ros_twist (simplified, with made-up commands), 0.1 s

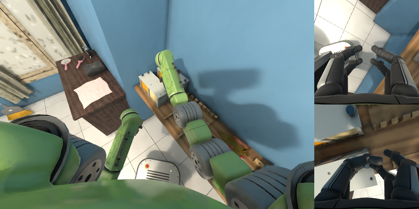R 623 13 979, 10 -18 -98, -86 -51 0, 11, tips 18 21 111, 18 49 147, -18 15 147, -18 -14 147. L 334 191 884, 22 12 -97, 94 -27 18, 20, tips 19 18 147, 18 -18 147, -18 -18 147, -18 18 146. Base. Camera 102 13 1551, 54 9 -84, 17 -99 0

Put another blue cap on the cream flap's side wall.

right_twist: {linear: {x: 0.006, y: 0.002, z: -0.007}, angular: {x: 0.00, y: 0.00, z: 0.00}}
right_gripper: {position: 0.012}
right_thumb: {thumb_x: 0.000, thumb_y: 0.000, thumb_z: 0.000}
right_index: {index_x: 0.000, index_y: 0.000, index_z: 0.000}
right_middle: {middle_x: 0.000, middle_y: 0.000, middle_z: 0.000}
right_ring: {ring_x: 0.000, ring_y: 0.000, ring_z: 0.000}
left_twist: {linear: {x: 0.000, y: 0.000, z: 0.000}, angular: {x: 0.00, y: 0.00, z: 0.00}}
left_gripper: {position: 0.021}
left_thumb: {thumb_x: 0.000, thumb_y: 0.000, thumb_z: 0.000}
left_index: {index_x: 0.000, index_y: 0.000, index_z: 0.000}
left_middle: {middle_x: 0.000, middle_y: 0.000, middle_z: 0.000}
left_ring: {ring_x: 0.000, ring_y: 0.000, ring_z: 0.000}
cmd_vel: {linear: {x: 0.000, y: 0.000}, angular: {z: 0.00}}
